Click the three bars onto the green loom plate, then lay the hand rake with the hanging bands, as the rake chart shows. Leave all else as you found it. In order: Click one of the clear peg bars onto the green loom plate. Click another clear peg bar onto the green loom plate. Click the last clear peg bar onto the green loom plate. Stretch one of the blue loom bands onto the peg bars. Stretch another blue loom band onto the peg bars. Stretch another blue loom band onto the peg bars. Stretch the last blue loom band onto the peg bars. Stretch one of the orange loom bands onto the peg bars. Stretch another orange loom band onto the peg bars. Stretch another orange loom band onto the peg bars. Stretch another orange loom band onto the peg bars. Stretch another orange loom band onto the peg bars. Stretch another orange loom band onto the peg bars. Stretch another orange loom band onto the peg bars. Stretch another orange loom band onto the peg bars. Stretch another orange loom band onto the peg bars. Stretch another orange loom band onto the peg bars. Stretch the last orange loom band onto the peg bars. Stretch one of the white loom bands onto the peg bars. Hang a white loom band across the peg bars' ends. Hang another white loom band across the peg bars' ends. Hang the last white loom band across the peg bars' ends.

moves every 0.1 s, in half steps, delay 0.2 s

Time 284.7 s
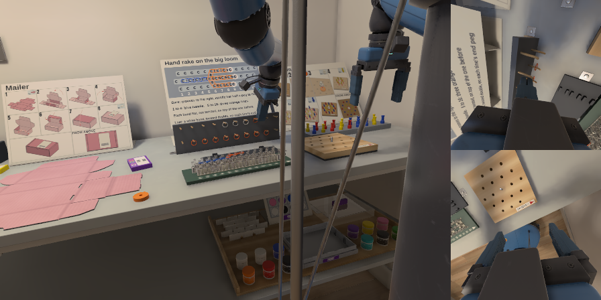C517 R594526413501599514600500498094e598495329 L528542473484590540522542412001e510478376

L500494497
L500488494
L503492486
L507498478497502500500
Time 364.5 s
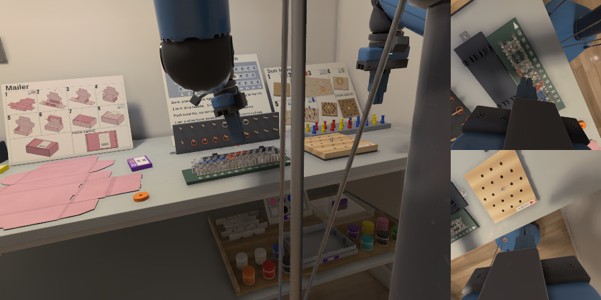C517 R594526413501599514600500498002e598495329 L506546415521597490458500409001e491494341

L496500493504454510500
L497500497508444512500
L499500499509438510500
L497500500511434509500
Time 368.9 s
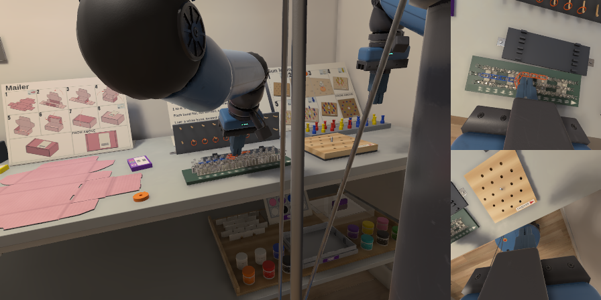C517 R594526413501599514600500498002e598495329 L503551411485586549596500529001e484493307

L503502500485500495500
L503502500483500496500
L504502502483500496500
L504502502485500495500
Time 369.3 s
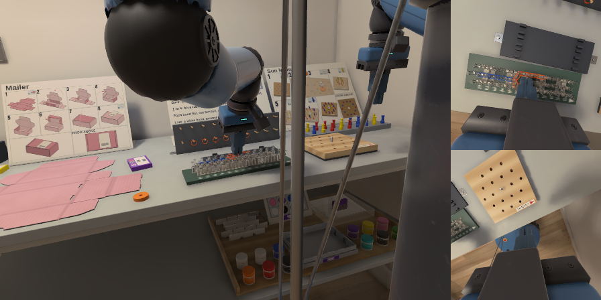C517 R594526413501599514600500498002e598495329 L504551411488592538596500529001e487494312

L503500503485500495500
L501502501483500494500
L504502502483500494500
L503502500485500495500
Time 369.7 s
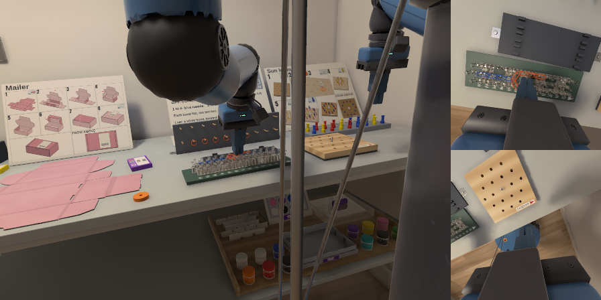C517 R594526413501599514600500498002e598495329 L504551412491596528596501529001e489495318

L503500503485500495500
L504502502485500495500
L504502502485500495500
L503502503485500495500
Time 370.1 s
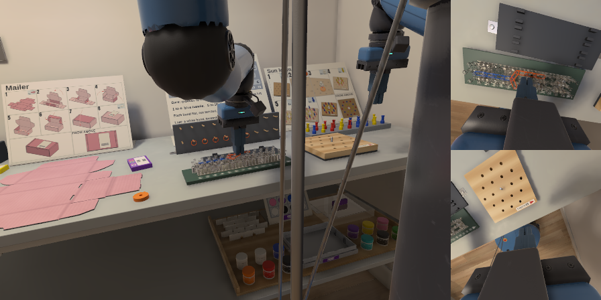C517 R594526412501599514600500498002e598495329 L505552412496599514596500529001e491495325

L503502503485500495500
L503502503489500497500
L503502497492500497500
L503502494
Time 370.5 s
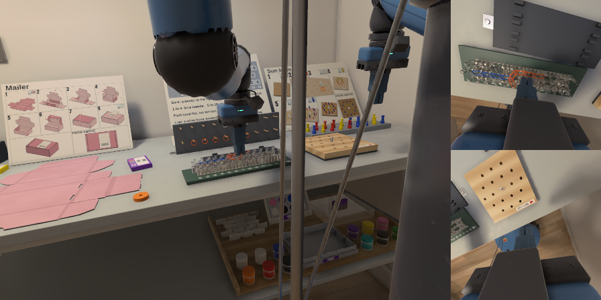C517 R594526412501599514600500498002e598495329 L506552412499600503596500529001e492495331

L505502490
L505500490499508501500
L503500492499520501500
L504500496500530500500
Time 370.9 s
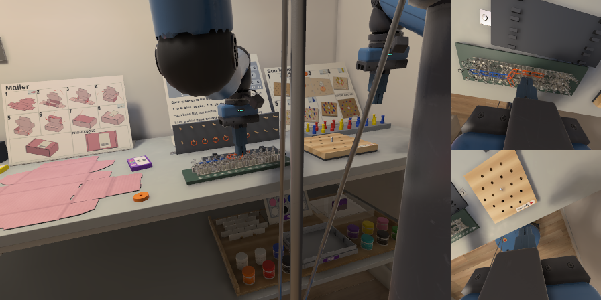C517 R594526413501599514600500498002e598495330 L507553411500600500596500528001e492495332

L506500497500540500500
L507500499500554500500
L507500499500566500500
L506500497500570500500
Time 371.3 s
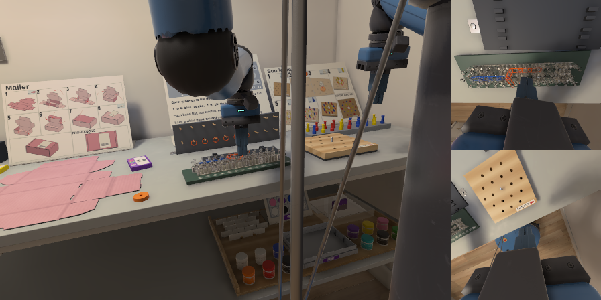C517 R594526413501599514600500498002e598495329 L507553410499600500600501507001e492495332

L507500496499572499500
L507500496499572499500
L507500496500570500500
L507500493500570500500
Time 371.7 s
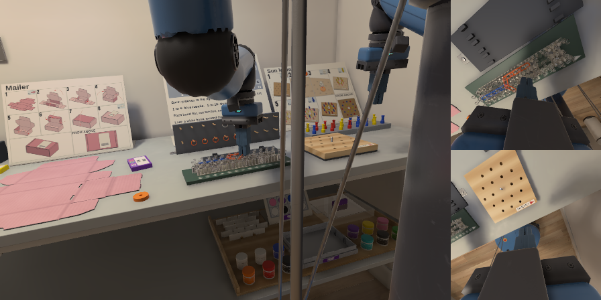C517 R594526413501599514600500498002e598495329 L509553410500600500590500456001e492495332

L506500492500570500500
L503500492500572500500
L503500492500572500500
L502500490500570500500
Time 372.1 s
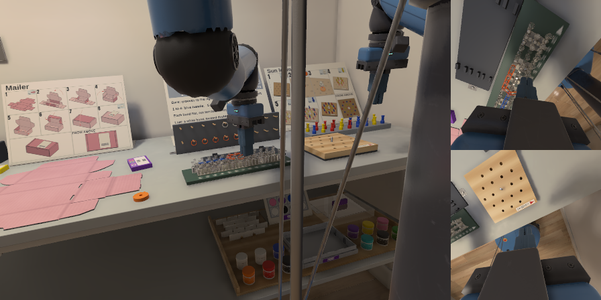C517 R594526413501599514600500498002e598495329 L510553408500600500548500412001e492495331

L500500492500568500500
L499500493500556497500
L500498494499542493500
L500498497499524487500
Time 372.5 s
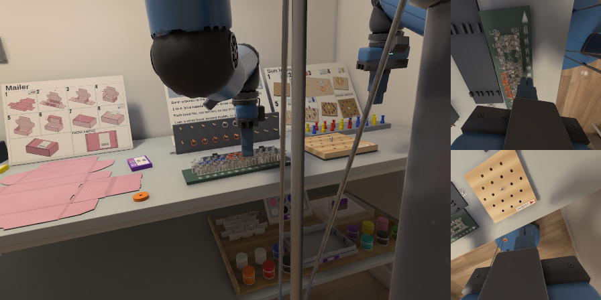C517 R594526413501599514600500498002e598495329 L511553406500600500497500400001e492495329

L497498500498508483500
L499498501497502481500
L500498500495502480500
L499500499495502480500
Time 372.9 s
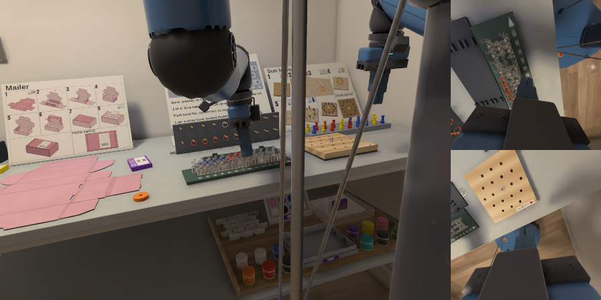C517 R594526413501599514600500498002e598495329 L510552406510599498482500402001e491495328

L499498501497502481500
L500498500497502481500
L500500500497502481500
L499500499497502481500
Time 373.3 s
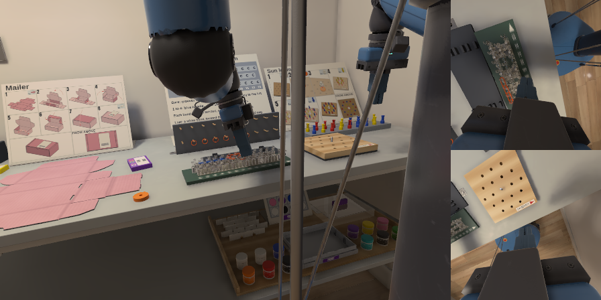C517 R594526413501599514600500498002e598495329 L510552406525597494480500402001e491495329

L497498500498502480500
L499498501497502479500
L500498500497502481500
L499500496498500489500
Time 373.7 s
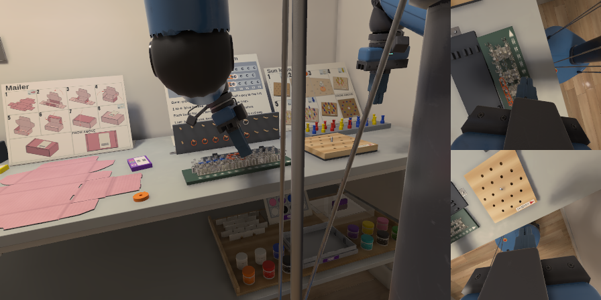C517 R594526413501599514600500498002e598495329 L510552406540591491478500402001e491495331

L497500494499500493500
L498500491
L498500491
hold
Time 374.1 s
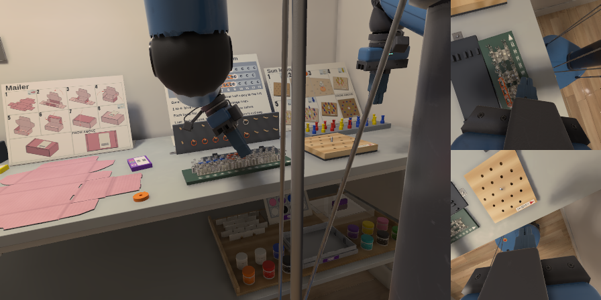C517 R594526413501599514600500498002e598495329 L510552405547587490478501403001e490495332

hold
hold
L501496499
L500492497
L500492500
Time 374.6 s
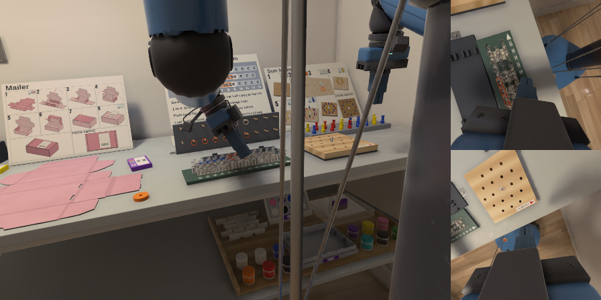C517 R594526413501599514600500498002e598495329 L509552404547588490478500403001e490495331

L498492504
L497494506
L497496508
L497498508
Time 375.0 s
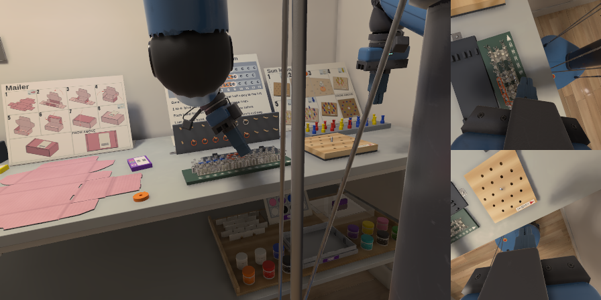C517 R594526413501599514600500498002e598495329 L509550404547588489477500403001e490495331

L498496507
L498492504
L498490504
L500490503
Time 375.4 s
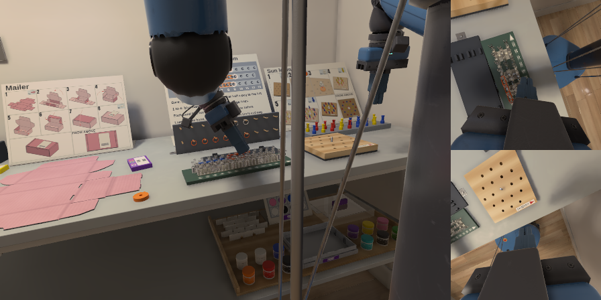C517 R594526413501599514600500498002e598495329 L509550406547588490478500403001e490495333

L499490501
L499488501499498501500
L500490503499494501500
L498494504498484507500
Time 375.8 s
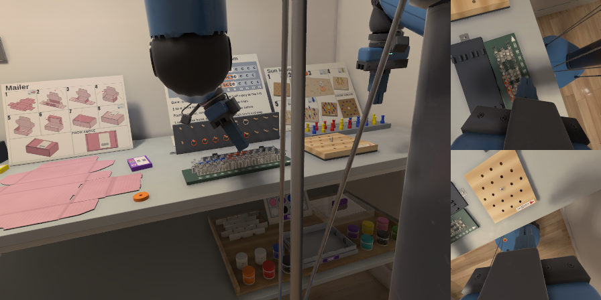C517 R594526413501599514600500498002e598495329 L509547407547588490477500403001e490495333

L497498503497474511500
L499502501497468514500
L497502500498466513500
L496500501500464511500
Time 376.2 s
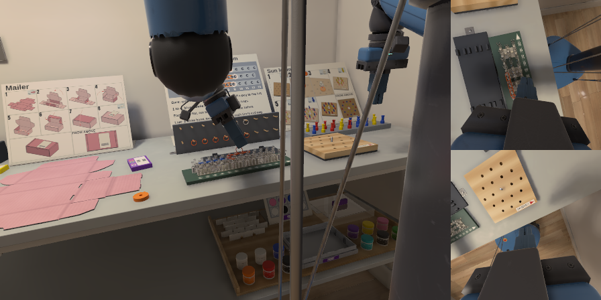C517 R594526413501599514600500498002e598495329 L508546408544590493489498401001e490495332

L494502503500464511500
L494502503500464511500
L494502503501464510500
L494500503502464509500
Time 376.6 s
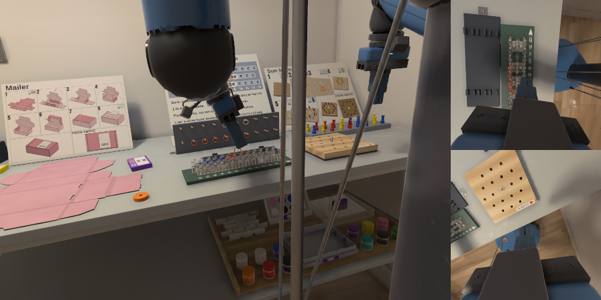C517 R594526413501599514600500498002e598495329 L507546408535593503517497401001e491495326

L496500501501464507500
L496500501503464506500
L493500501504464507500
L493500501505462506500
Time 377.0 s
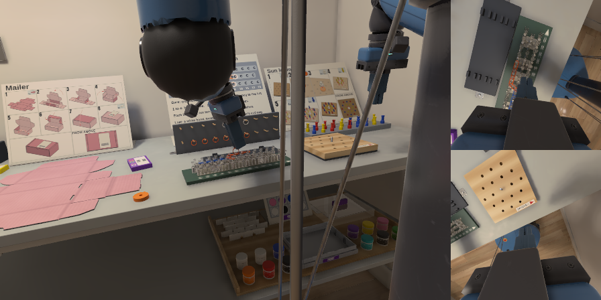C517 R594526413501599514600500498002e598495329 L506547409526596513544500410001e491495321

L494500503507462505500
L493500501506464503500
L493500498507464502500
L492500500510464502500
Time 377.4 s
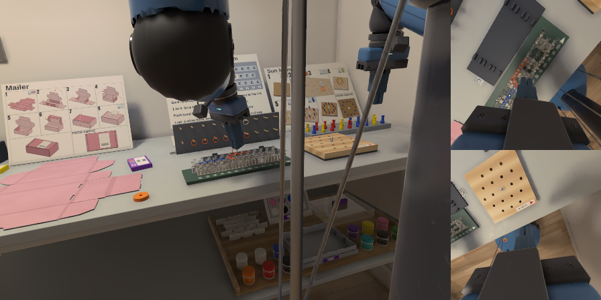C517 R594526413501599514600500498002e598495329 L505547409517596523568506427001e490495316

L492500500510464502500
L492498500508464500500
L493498501510464499500
L493500501511464498500
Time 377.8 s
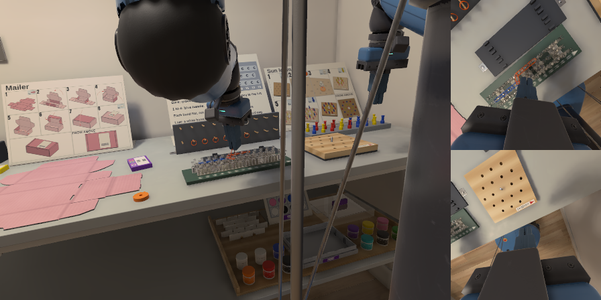C517 R594526413501599514600500498002e598495329 L503547409508594533585510449001e489494311

L493500498513466496500
L492498497513466496500
L492498497513466496500
L492498497514466495500
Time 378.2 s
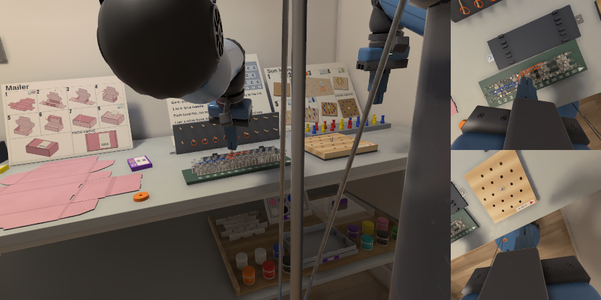C517 R594526413501599514600500498002e598495329 L501547410500591542596512475001e487493306

L492498497516466494500
L492498497516466494500
L492498497516468494500
L493498498519468494500
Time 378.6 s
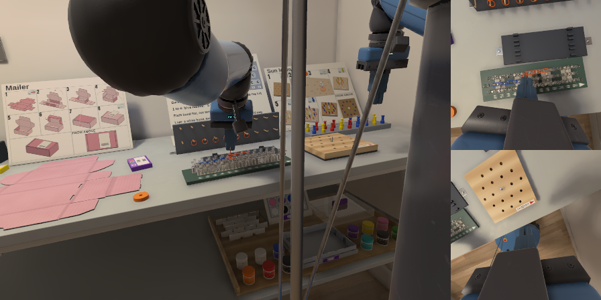C517 R594526413501599514600500498002e598495329 L499546409491586550600509502001e485492302

L493500498517470492500
L496500498510484493500
hold
L499500499500498500500
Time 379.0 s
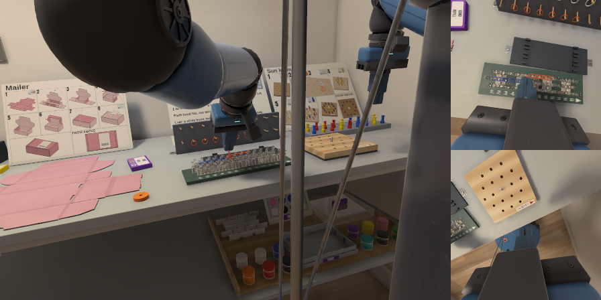C517 R594526413501599514600500498002e598495329 L498546409483580557597503524001e482491300

hold
hold
L501504501501502501500
L501510501503500500500
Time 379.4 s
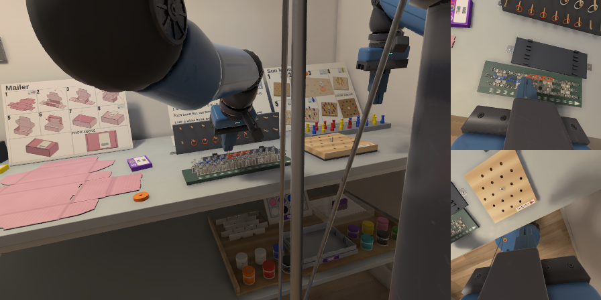C517 R594526413501599514600500498002e598495329 L498546408482579559596500530001e481491299

L501514499503500500500
L503514500
L504512502
L507506505
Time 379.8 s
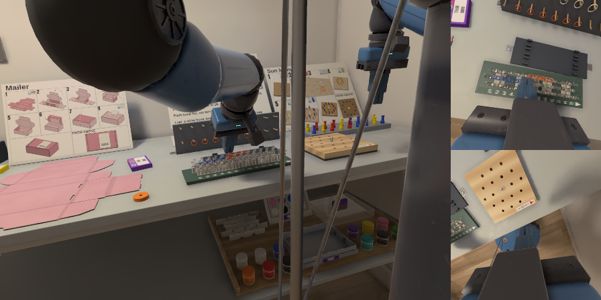C517 R594526413501599514600500498002e598495329 L498548409482578560596500529001e481491299

L508504503
L511502503497500500500
L511500503496500498500
L511500503496500498500
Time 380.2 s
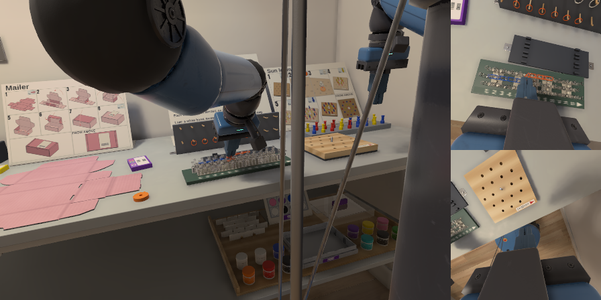C517 R594526413501599514600500498002e598495329 L499550409482578560596500529001e481491300

L513500505494500497500
L511500503493500498500
L507500505490500498500
L506502503486500497500
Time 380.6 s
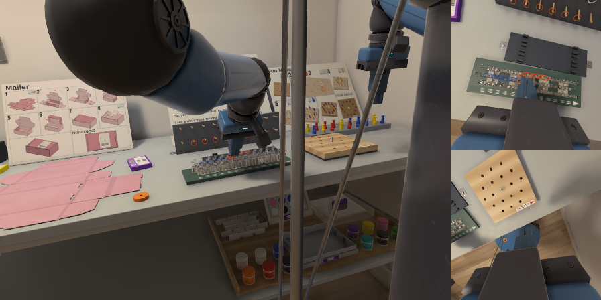C517 R594526413501599514600500498002e598495329 L502550410483580557596500529001e481492303

L503502503485500495500
L503502503483500494500
L503500503483500494500
L503500503485500495500
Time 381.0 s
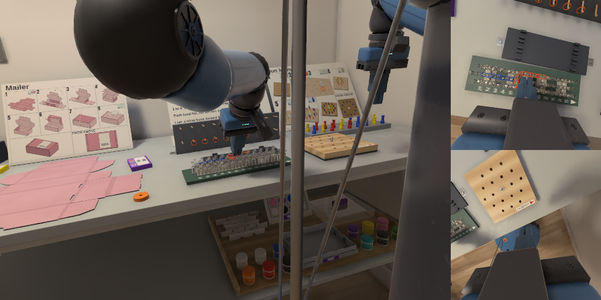C517 R594526413501599514600500498002e598495329 L503551410485586549596500529001e484493307

L503502503485500495500
L503502503485500495500
L504502502485500495500
L503502500485500495500
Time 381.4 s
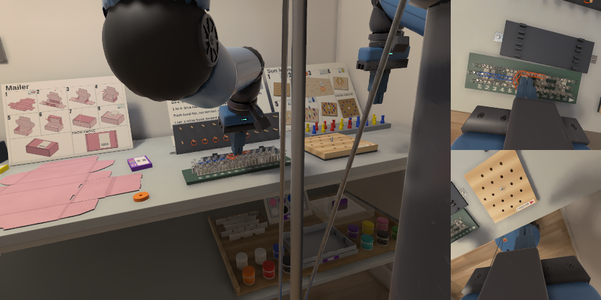C517 R594526413501599514600500498002e598495329 L504551411488592538596500529001e487494312

L501500501485500495500
L504500502485500495500
L504502502485500495500
L503502503483500496500
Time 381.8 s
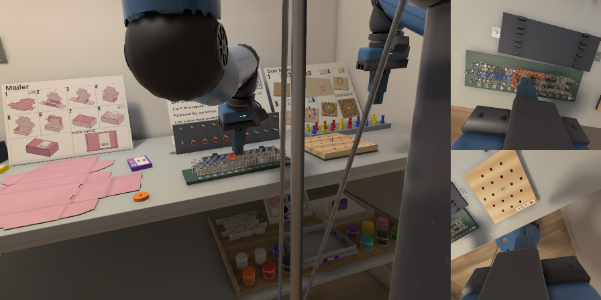C517 R594526413501599514600500498002e598495329 L504552411492596527596500529001e489495318

L503500503483500494500
L504500502483500494500
L503502500485500495500
L504502502485500495500
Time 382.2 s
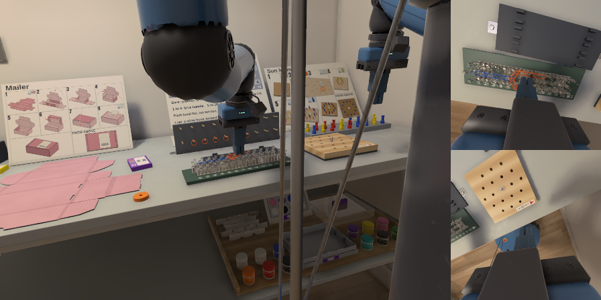C517 R594526413501599514600500498002e598495329 L505552412496599515596500529001e491495325

L504500502486500497500
L503500500487500495500
L504502496
L505500493
